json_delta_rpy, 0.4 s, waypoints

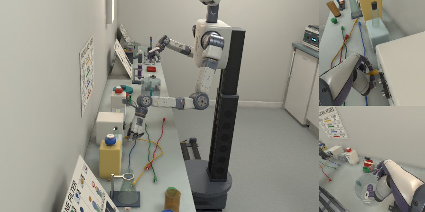R 379 -261 248, -12 70 -71, 98 17 0, 21, tips 17 22 106, 17 72 108, 6 43 74, -10 40 66, -22 39 60. L 539 513 27, 40 -19 -89, 11 -96 26, 2, tips 17 -34 106, 21 -58 108, 6 -46 62, -10 -44 55, -22 -42 51. Base. Camera 509 2150 870, -7 -93 -37, -100 6 6

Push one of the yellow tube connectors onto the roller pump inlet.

{"right": {"position": {"x": 0.8, "y": -0.1, "z": -0.4}, "grip": 0.22, "thumb": {"thumb_x": -0.6, "thumb_y": -0.5, "thumb_z": 0.2}, "index": {"index_x": -0.4, "index_y": 0.5, "index_z": 0.2}, "middle": {"middle_x": 0.0, "middle_y": 0.1, "middle_z": 0.1}, "ring": {"ring_x": 0.0, "ring_y": -0.3, "ring_z": -0.1}, "little": {"little_x": 0.5, "little_y": -0.1, "little_z": 0.3}}, "left": {"position": {"x": 2.2, "y": -0.5, "z": 0.4}, "rotation": {"roll": 0.0, "pitch": -0.1, "yaw": -0.1}, "grip": 0.00, "thumb": {"thumb_x": 5.1, "thumb_y": -24.0, "thumb_z": -16.1}, "index": {"index_x": 3.0, "index_y": 22.4, "index_z": -17.7}, "middle": {"middle_x": 0.0, "middle_y": 0.0, "middle_z": 0.1}, "ring": {"ring_x": -0.1, "ring_y": -0.2, "ring_z": -0.1}, "little": {"little_x": 0.5, "little_y": 0.1, "little_z": 0.1}}, "base": {"forward": 0.0, "left": 0.2, "turn_left": 0.0}}
